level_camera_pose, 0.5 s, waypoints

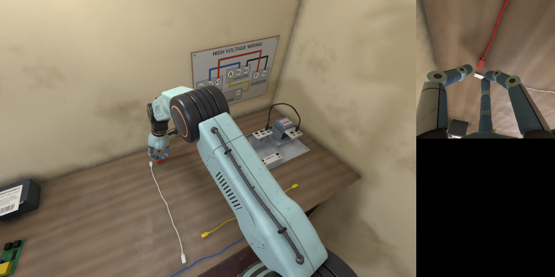R -226 685 566, -17 98 -2, 19 1 -98, 19, tips 0 -36 146, 7 4 146, -8 5 147. Base. Head -33 45. Camera 742, 0 71 70, 100 0 0
R443671391483598498519501402019t500500500i500500500m500500500 B500500500 E500500

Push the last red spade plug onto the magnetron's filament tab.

R443674391483598497521501402019m501500500
